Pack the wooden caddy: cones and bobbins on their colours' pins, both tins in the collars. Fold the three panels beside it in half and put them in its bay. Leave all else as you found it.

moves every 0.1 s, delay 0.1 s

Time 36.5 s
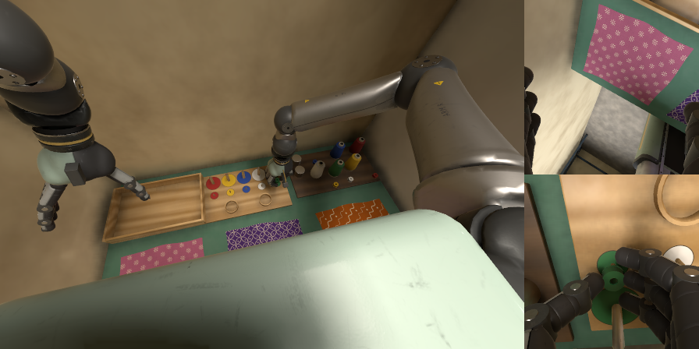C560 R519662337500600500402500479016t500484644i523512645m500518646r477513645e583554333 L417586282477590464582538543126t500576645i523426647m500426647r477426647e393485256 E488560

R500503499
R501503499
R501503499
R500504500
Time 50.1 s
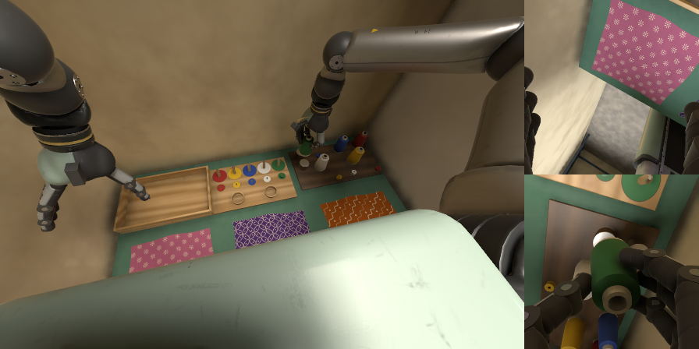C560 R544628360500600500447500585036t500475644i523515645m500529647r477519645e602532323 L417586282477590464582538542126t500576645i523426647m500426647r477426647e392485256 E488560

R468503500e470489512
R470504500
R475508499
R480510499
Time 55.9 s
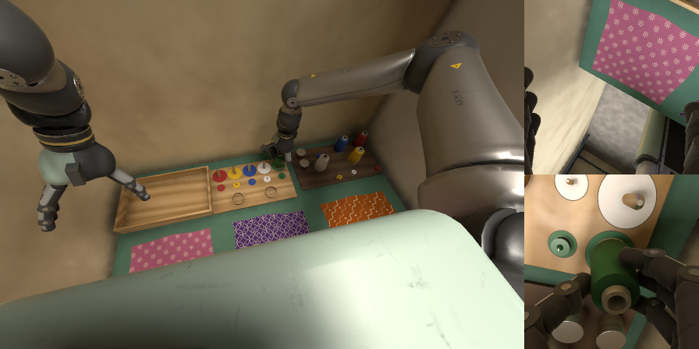C560 R521654360497600503447495584037t500475645i523515645m500529647r477519645e583545333 L417587282477590464582538543126t500576645i523426647m500426647r477426647e393485257 E488560

Rt500499500i500502500r500501500
Rt500499500m500500499
Rt500496500i500504500m500502500r500503500
Rt500492500i500510501m500506500r500510501
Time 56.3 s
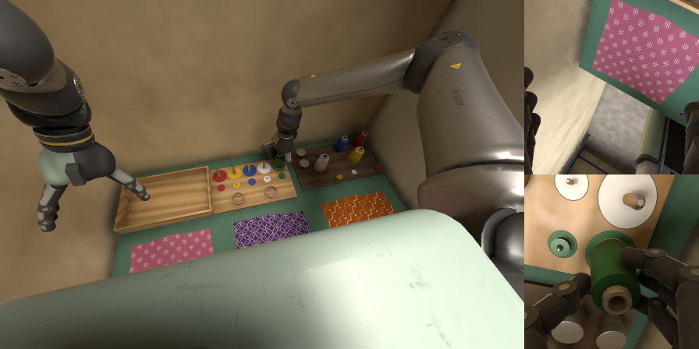C560 R521654360497600503447495584040t500473645i523516645m500531647r477520645e583545333 L417587282477590464582538543126t500576645i523426647m500426647r477426647e393485257 E488560

R500501499t500489500i500516502m500509500r500515501
Rt500492500i500515502m500507500r500512501
Ri500510501m500502500
Ri500505500m500499500
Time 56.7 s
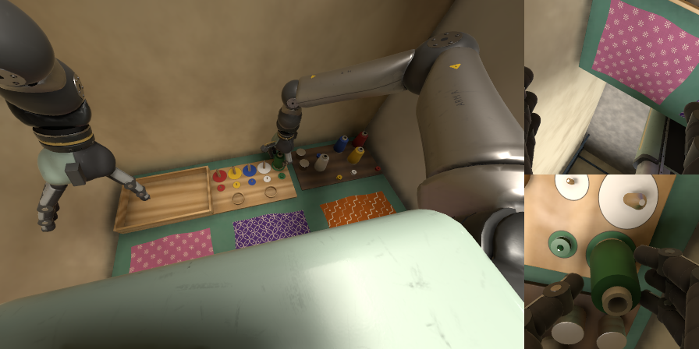C560 R521655360497600503447495584056t500464645i523530646m500538647r477533646e583545333 L417587282477590464582538543126t500576645i523426647m500426647r477426647e393485256 E488560

R500499499m500497500
R500496499
R500492499
R501484499
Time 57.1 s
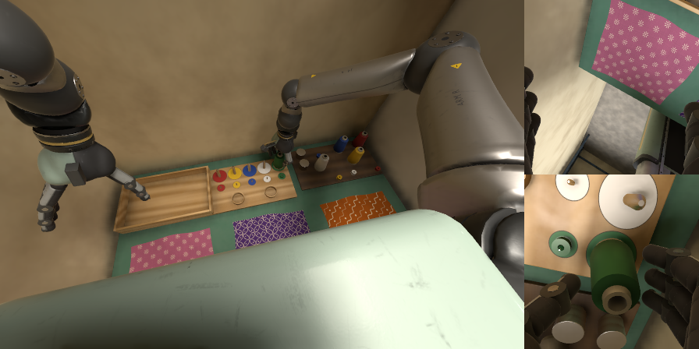C560 R521654360497600503447495584056t500463645i523535646m500537647r477535646e583545333 L417587282477590464582538543126t500576645i523426647m500426647r477426647e393485256 E488560

R502477499e505482497
R506474497500499500500
R511474495500496500500
R517482494500491499500
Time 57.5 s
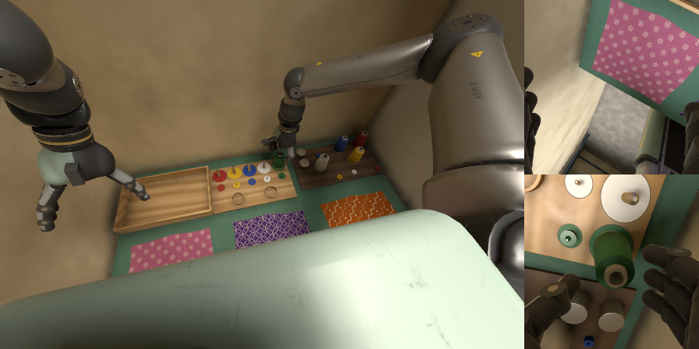C560 R523644359497600503446495584056t500463645i523535646m500536647r477535646e586538332 L417586282477590464582538543126t500576645i523426647m500426647r477426647e393485256 E488560

R522493492500486499500t500502500i500498500m500498499r500499500
R527499491500483499500t500505500i500495500m500494499r500495500
R530501490500483499500t500509500i500492500m500491500r500492500
R531501489499483499500t500505500i500495500m500495500r500495500
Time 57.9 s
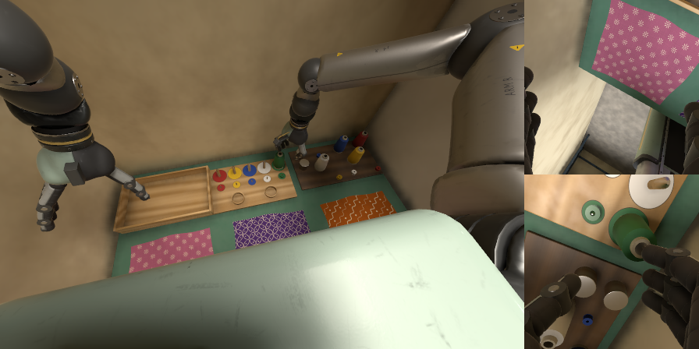C560 R532639356497600503431496572052t500464645i523534647m500534646r477534646e594535328 L417586282477590464582538543126t500576645i523426647m500426647r477426647e393485256 E488560

R531501489500483499500t500505500i500495500m500496500r500495500e523495486
R531501490500483499500t500501500i500499500m500499500r500500501
R531501490500483498500t500505499i500498500m500497500r500498500
R531501489500483498500t500501500m500499500e526507483
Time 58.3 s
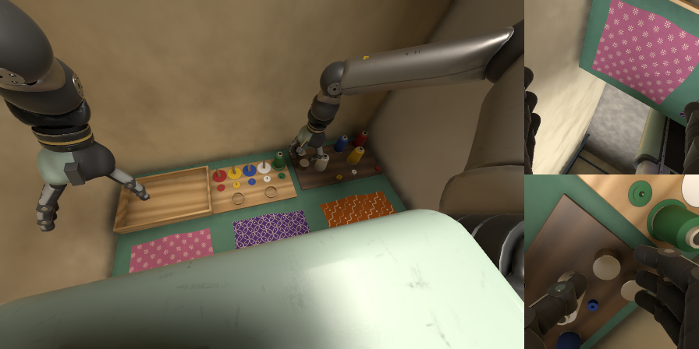C560 R545640352497600502415497552041t500470645i523527647m500528646r477528647e605534321 L417586282477590464582538543126t500576645i523426647m500426647r477426647e392485256 E488560

R531500489500483499500t500501500e526508481
R530501490499484499500t500506498i500496499m500497499r500496499e523506482
R529501491500483499500t500501500i500499500m500499500r500499500e520503482
R527503492500483499500t500503500i500499500m500499500r500499500
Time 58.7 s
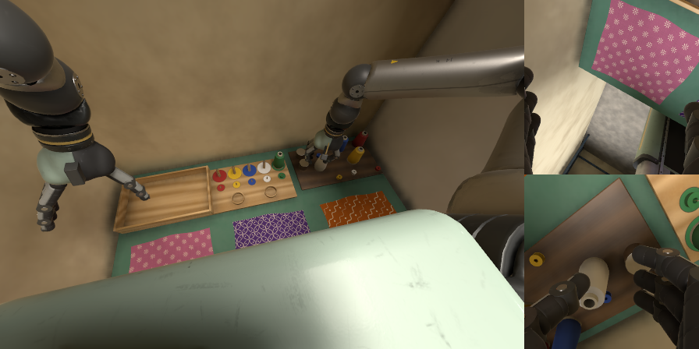C560 R559640348499600500404499528037t500472644i523526646m500527646r477526646e616537313 L417586282477590464582538543126t500576645i523426647m500426647r477426647e392485256 E488560

R528505492500484498500t500508498i500496499m500496499r500496499
R534509493500484499500t500500501i500500501m500500501r500500501e521513478
R539513495500483500500t500498501i500501501m500500501r500500501e522517475
R538516496500484499500
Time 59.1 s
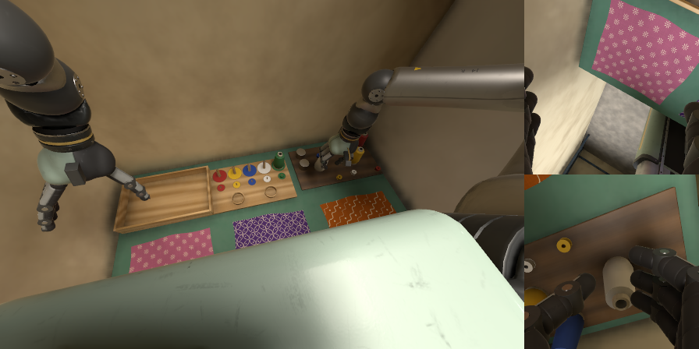C560 R572642344500600500400500503029t500477644i523523646m500524646r477524646e626540304 L417586282477590464582538543126t500576645i523426647m500426647r477426647e393485256 E488560

R533519497501484499500
R524526498501488500500e510515487
R516530499500494500500e504517495
R509530498500498499500e499514501 Le501501497
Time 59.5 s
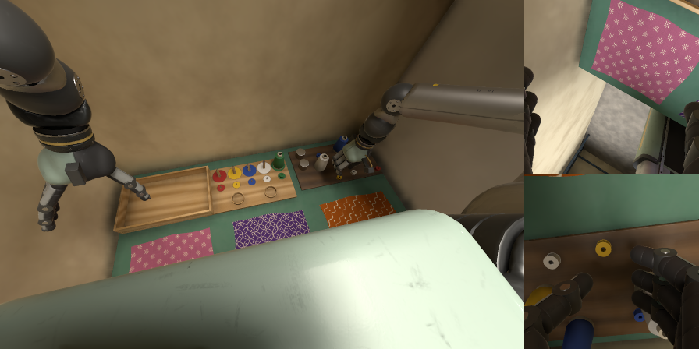C560 R586650344499600500402500481034t500474645i523525647m500525647r477525647e632546296 L417586282477590464582538543126t500576645i523426647m500426647r477426647e392485257 E488560

R502526499
R499518500
R500512499
R500506499
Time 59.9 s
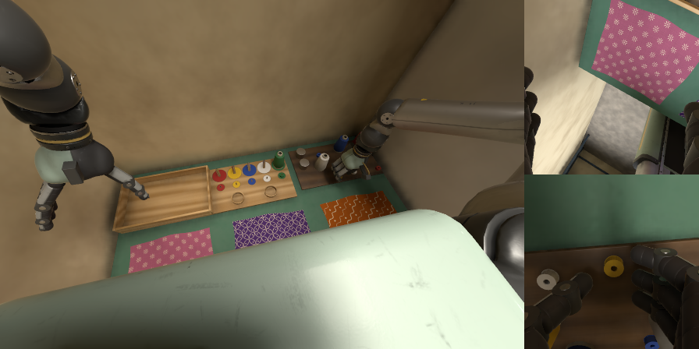C560 R588661343500600500402500479034t500474645i523525647m500525647r477525647e631550298 L417585282477590464582538543126t500576645i523426647m500426647r477426647e393485256 E488560

hold
hold
hold
R499501499i500499500m500499500
R499503499
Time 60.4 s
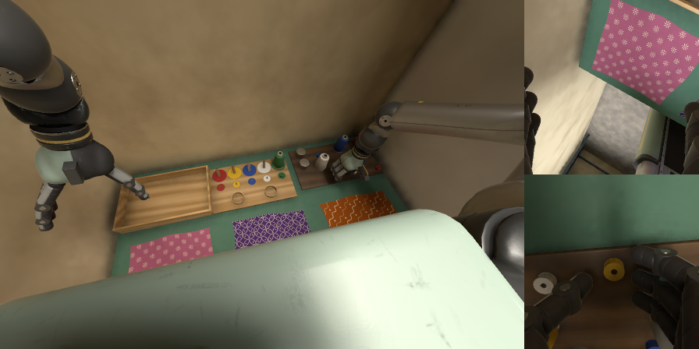C560 R589662343500600500402500479034t500474645i523525647m500525647r477525647e631550298 L417586282477590464582538543126t500576645i523426647m500426647r477426647e393485256 E488560

R498505500
R498507500500499501500
R498507499
R499507499
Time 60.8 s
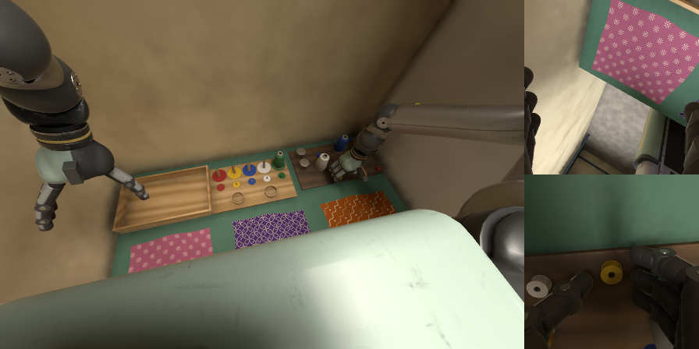C560 R588664344499600500402499478033t500474645i523524647m500524647r477525647e630551299 L417586282477590464582538543126t500576645i523426647m500426647r477426647e393485256 E488560

R500506500
R500504499
hold
hold
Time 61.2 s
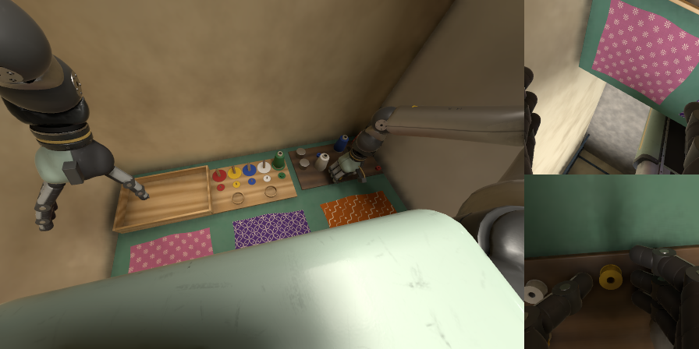C560 R588666344499600500402499478033t500474645i523524647m500524647r477525647e629551300 L417586282477590464582538543126t500576645i523426647m500426647r477426647e393485256 E488560

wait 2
R500501500
R500502500
R499502499
Rt500503500i500496500m500496500r500495500
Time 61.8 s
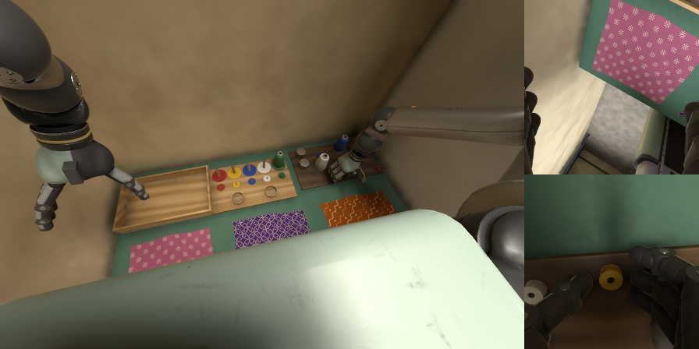C560 R588667344499600500402499478033t500474645i523524647m500524647r477525647e629552300 L417586282477590464582538543126t500576645i523426647m500426647r477426647e393485256 E488560

Rt500507500i500494500m500494500r500494500
R500502499t500510500r500494500
Rt500505500i500494500m500494500r500494500
Rt500505500i500495500m500495500r500494500
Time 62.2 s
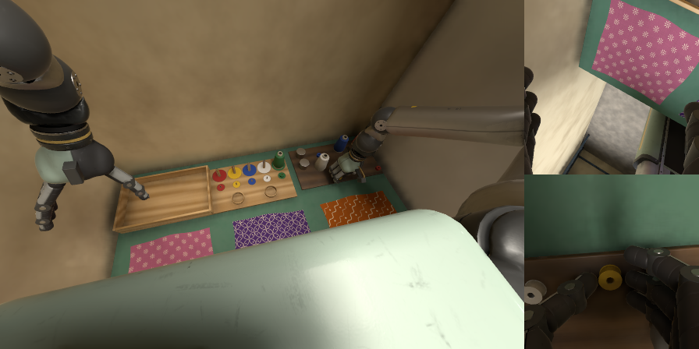C560 R588667344499600500402500478022t500479645i523519647m500519647r477519647e629552300 L417586282477590464582538543126t500576645i523426647m500426647r477426647e393485256 E488560

R500501499t500502499i500498499m500498499r500498499
Rt500506498i500497499m500497499r500497499
Rt500509497i500496498m500496498r500497498
R500501499i500497499r500497499
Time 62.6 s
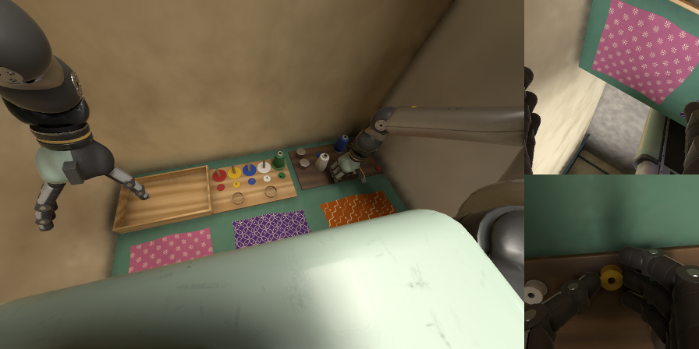C560 R588667344499600500402499478017t500482644i523515646m500517647r477515646e629552300 L417586282477590464582538543126t500576645i523426647m500426647r477426647e393485256 E488560

Rm500494498r500497499
R500502499i500499500m500493498
Ri500499500m500492498
R500501499m500494499
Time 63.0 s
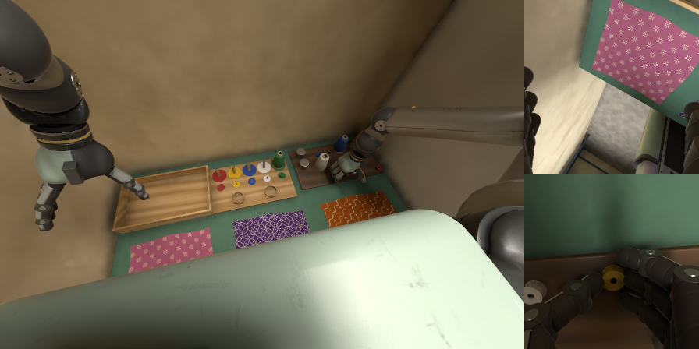C560 R588667344499600500402499478016t500484644i523513645m500518646r477512645e629552300 L417586282477590464582538543126t500576645i523426647m500426647r477426647e393485256 E488560

Ri500499500m500493498
hold
hold
R500499499
R500496499
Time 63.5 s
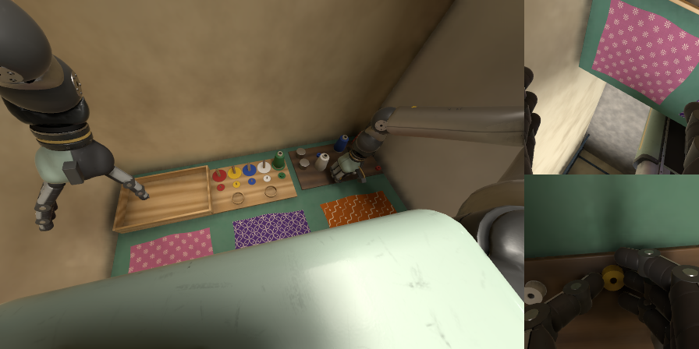C560 R588667344499600500402499478016t500484644i523512645m500518647r477512645e629552300 L417586282477590464582538543126t500576645i523426647m500426647r477426647e393485256 E488560

R499491499e503501495
R499487498500501499500e504501494
R498483497
R495479497
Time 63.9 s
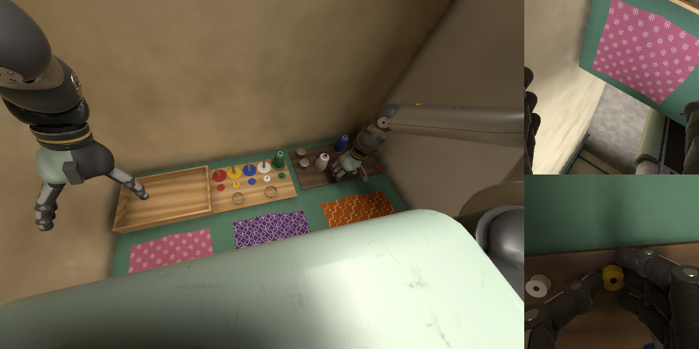C560 R588663343500600500402500479016t500484644i523512645m500518647r477512645e630552298 L417586282477590464582538543126t500576645i523426647m500426647r477426647e393485256 E488560

R486481496
R476485494
R467492492m500492498
R462498491
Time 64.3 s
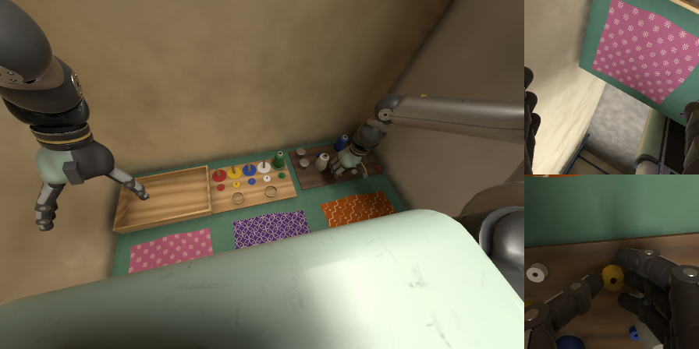C560 R582655342500600500402500479016t500484644i523512645m500518647r477512645e630550299 L417586282477590464582538543126t500576645i523426647m500426647r477426647e392485256 E488560

R459501490
R457501490e477497528
R457501490
R458500490
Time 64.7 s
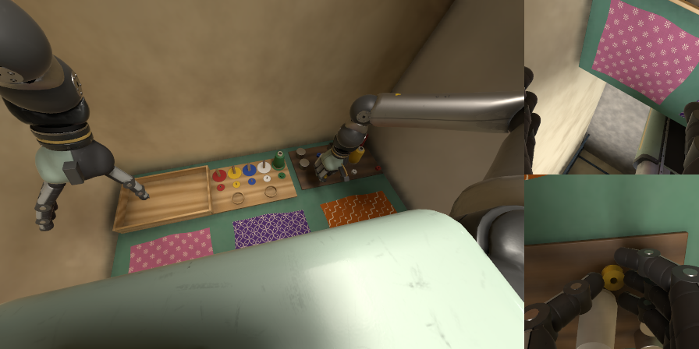C560 R564654338500600500402501479016t500484644i523512645m500518647r477512645e622550309 L417586282477590464582538543126t500576645i523426647m500426647r477426647e393485256 E488560

R458501489
R458501490e467499526
R457501490e464497526
R458500492t500505499m500491497r500499500e464499523
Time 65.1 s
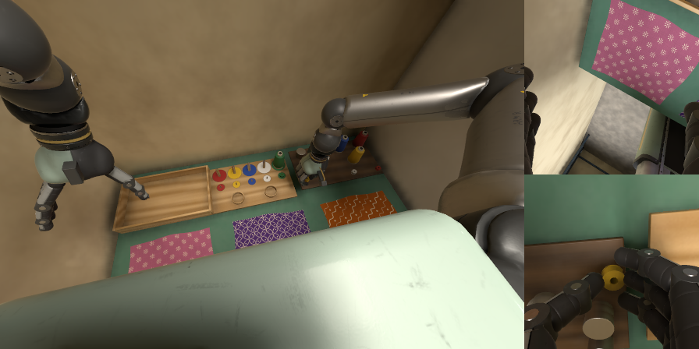C560 R546655334501600500402501479016t500484644i523512645m500518647r477512645e609550321 L417586282477590464582538543126t500576645i523426647m500426647r477426647e393485256 E488560

R457500493e462502521
R458501494e461502519
R457501496e459502517
R457501498e460504514
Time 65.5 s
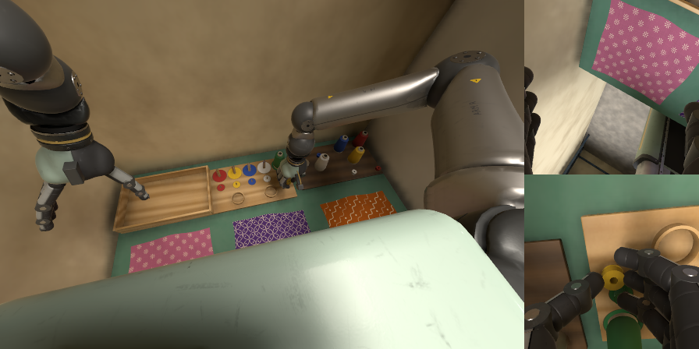C560 R527655331501600500402501479016t500484644i523512645m500518647r477511645e592551330 L417586282477590464582538543126t500576645i523426647m500426647r477426647e393485256 E488560

R458500499e458502512
R458501500
R457500502
R459500503
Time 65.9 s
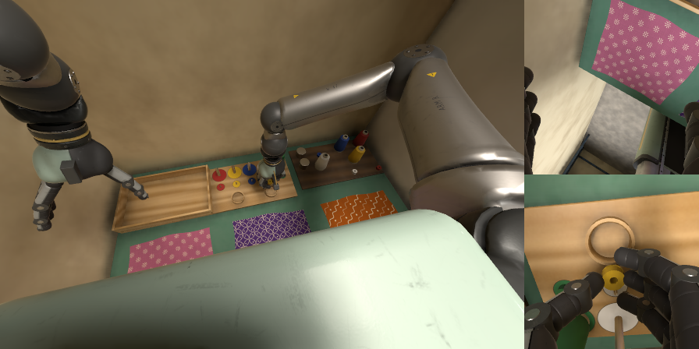C560 R508654331501600501402501479016t500484645i523512645m500518647r477511645e573551336 L417585282477590464582538543126t500576645i523426647m500426647r477426647e393484255 E488560

R459501503t500504499
R460501504
R463500504
R468501504e469499497
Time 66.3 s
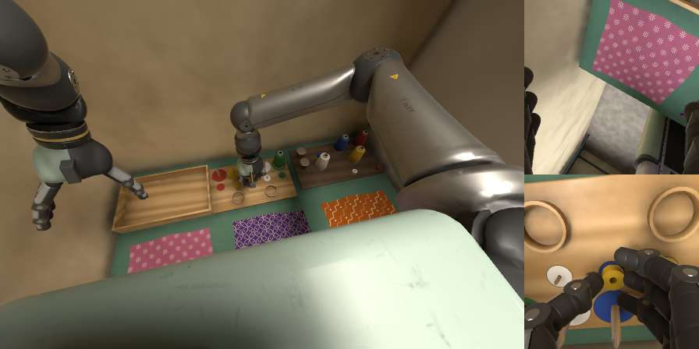C560 R490654333501600500402501479016t500484645i523512645m500518647r477511645e556553337 L417585282477590464582538543126t500576645i523426647m500426647r477426647e393484255 E488560

R474504502 Le499498502
R479507501t500504499
R485510500m500492498r500501501
R489508501500500501500
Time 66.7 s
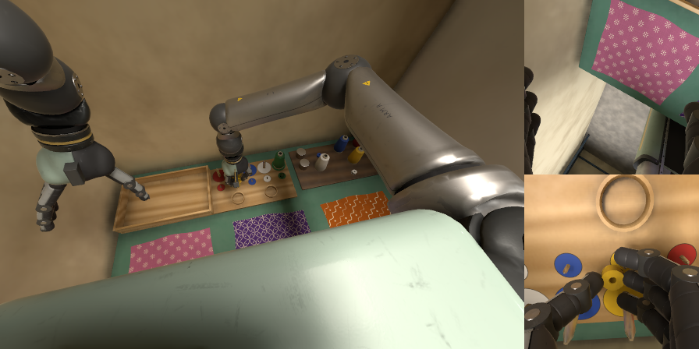C560 R478656334501600500402501479016t500484645i523512645m500517647r477511645e544555335 L417586282477590464582538542126t500576645i523426647m500426647r477426647e393485256 E488560

R495508500m500494498
R498506500500500500500t500503499i500501501
R499503500t500502499m500495498r500501500
R500501499i500501501
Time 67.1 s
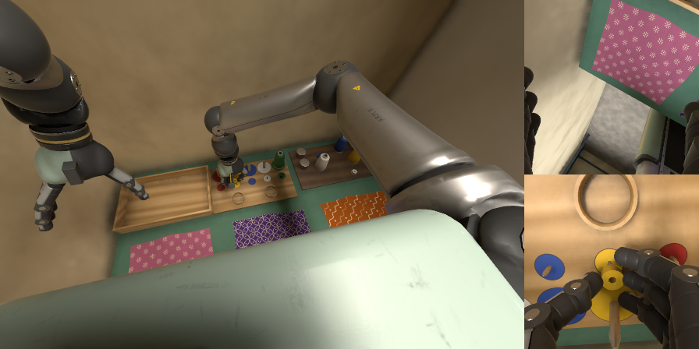C560 R474659335501600500402501479016t500483645i523512645m500517647r477512646e540557334 L417586282477590464582538543126t500576645i523426647m500426647r477426647e393485256 E488560

Rt500501499i500501500m500496499
Rt500502499
Rt500504499m500495499
Rt500507498i500498499m500493498r500498499
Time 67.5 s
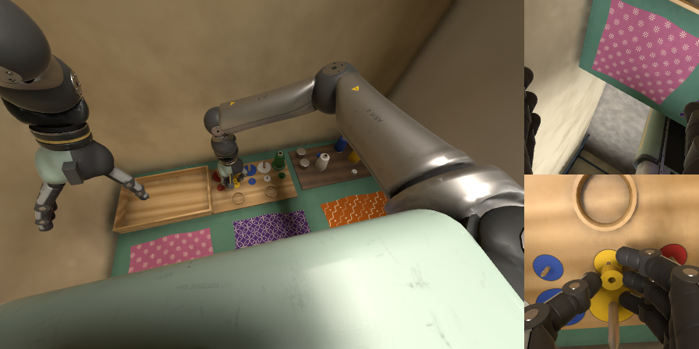C560 R474659335501600500402501479017t500482645i523513646m500517647r477513646e540558334 L417586282477590464582538543126t500576645i523426647m500426647r477426647e393485256 E488560

Rt500508497i500497499m500492497r500497499
R501500500
Rt500506498i500499500m500493498r500499500
Rt500504499m500493498
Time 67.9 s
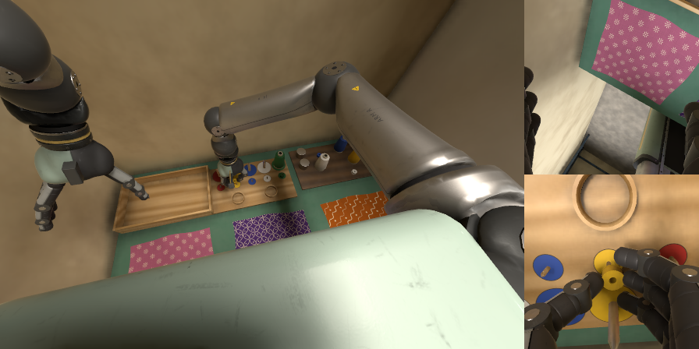C560 R474659335501600500402501479016t500484644i523511645m500517647r477511645e540558334 L417586282477590464582538543126t500576645i523426647m500426647r477426647e393485256 E488560

Ri500501500r500501500
Rt500503499m500493498
R502501500t500503499m500494498r500501500
R504502500t500502499
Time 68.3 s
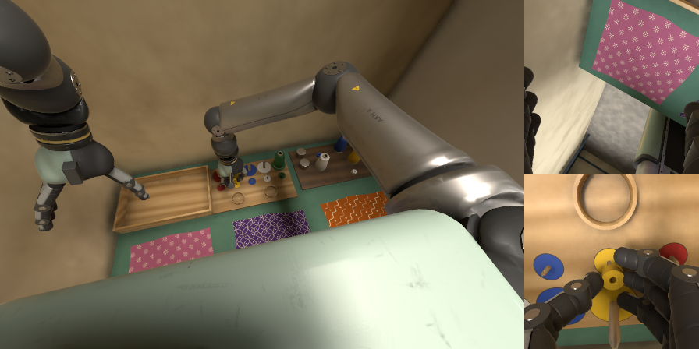C560 R474659335501600500402501479016t500484645i523511645m500518647r477511645e540558335 L417586282477590464582538543126t500576645i523426647m500426647r477426647e393485256 E488560

R504503500t500503499m500493497
R502503499t500504499m500492498
R501503499t500506498m500492498
R501504499i500499500r500499500
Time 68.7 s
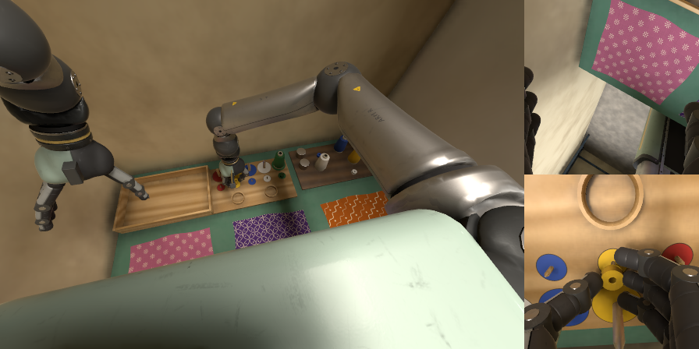C560 R475660335501600500402501479016t500483645i523512645m500517647r477511645e541558335 L417586282477590464582538543126t500576645i523426647m500426647r477426647e393485256 E488560

R500504499
R500504499t500505498m500493497
R501504499t500504499i500501500m500494498r500501500e498497500
R501504499t500503499e498498500
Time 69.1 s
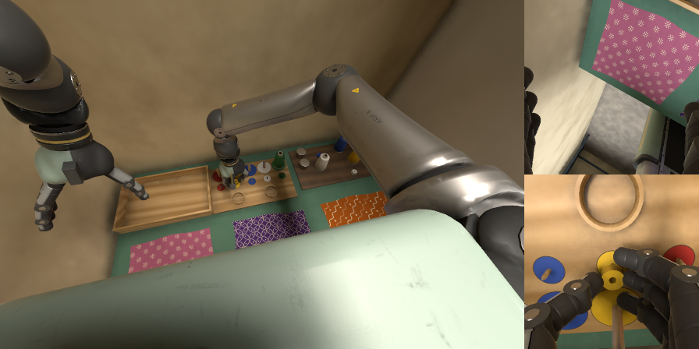C560 R475661335501600500402501479016t500484645i523511645m500517647r477511645e541559334 L417586282477590464582538543126t500576645i523426647m500426647r477426647e393485256 E488560

R501503500
R501503500m500493497
R501503500t500504499m500492498
R501504499i500499500m500492497r500499500
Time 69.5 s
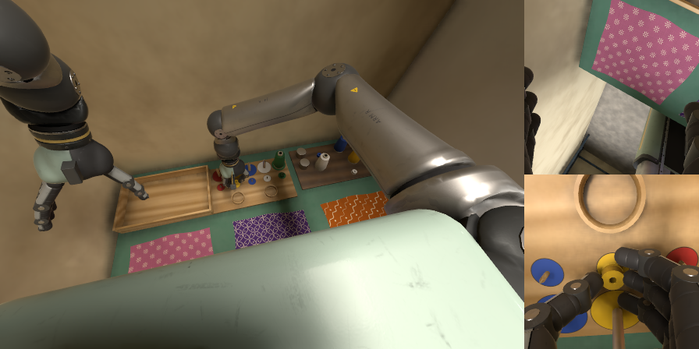C560 R475662335501600500402501479016t500483645i523512645m500517647r477512645e540558334 L417585282477590464582538543126t500576645i523426647m500426647r477426647e393485256 E488560

R501504499t500506498
R501504499
R501504499t500505498m500493498
R501504499t500504498m500494498
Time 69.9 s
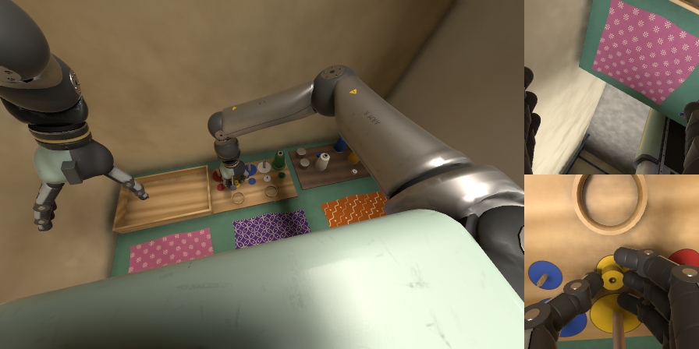C560 R475664335501600500402501479016t500484645i523511645m500517647r477511645e540559334 L417585282477590464582538543126t500576645i523426647m500426647r477426647e393485256 E488560

R501503499t500503499i500501500r500501500
R501503500
R501503500m500492497
Rt500505498
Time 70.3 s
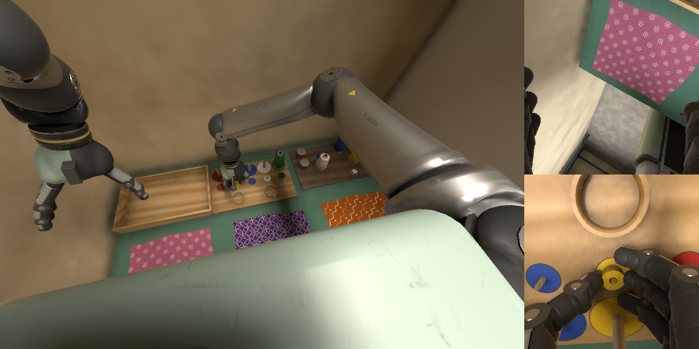C560 R475665335501600500402501479016t500484645i523512645m500518647r477511645e540560334 L417585282477590464582538543126t500576645i523426647m500426647r477426647e393485256 E488560

R501502499t500506498i500499500m500492497r500499500
Rm500491498
Rt500507498i500498500r500498500
hold
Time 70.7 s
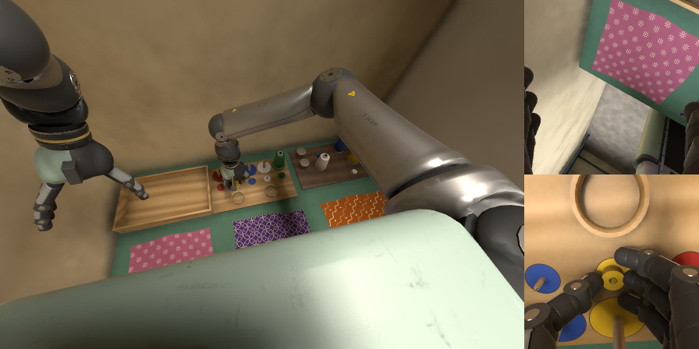C560 R475665336501600500402501479016t500484645i523511645m500517647r477511645e540560334 L417585282477590464582538543126t500576645i523426647m500426647r477426647e393485256 E488560

R501501499t500506498m500493498
hold
hold
hold
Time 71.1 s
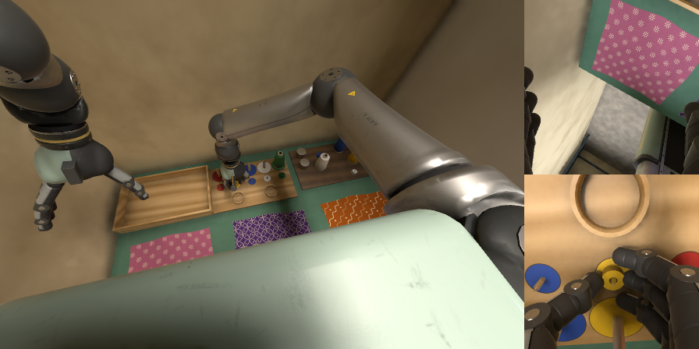C560 R475665335500600500402500479016t500484645i523510645m500517647r477510645e540560334 L417585282477590464582538543126t500576645i523426647m500426647r477426647e393485256 E488560

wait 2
Rt500504499i500502500m500493498r500502500
Rt500502499m500494498
Rt500501500m500496499
Rt500501500i500499500m500499500r500499500
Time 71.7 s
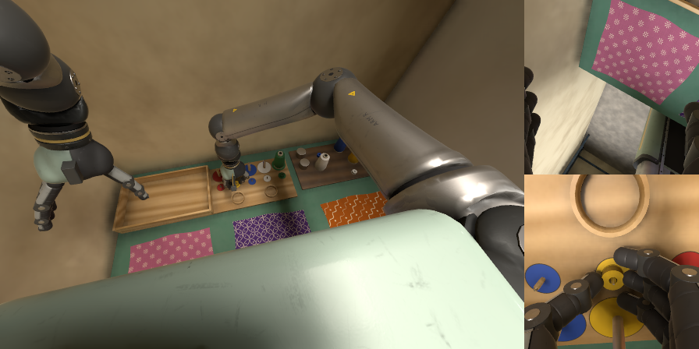C560 R475665335500600500402500479016t500483645i523511645m500517647r477511645e540560334 L417585282477590464582538543126t500576645i523426647m500426647r477426647e393485256 E488560

Rt500501500i500499500m500501500r500499500
Rt500500499
Rt500499500i500501500m500501500r500501500
Ri500502500m500501500r500502500
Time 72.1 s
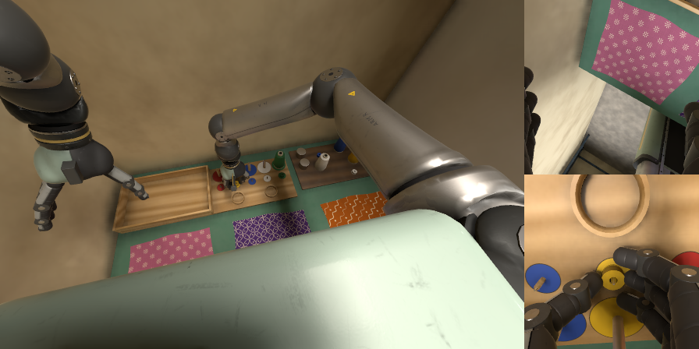C560 R475665335501600500402501479018t500483645i523511645m500519647r477510645e540560334 L417585282477590464582538543126t500576645i523426647m500426647r477426647e393485256 E488560

Rt500496500i500504500m500504500r500504500
Rt500492500i500509501m500508500r500510501
Rt500490500i500509501m500509500r500510501
Rt500491500i500508501
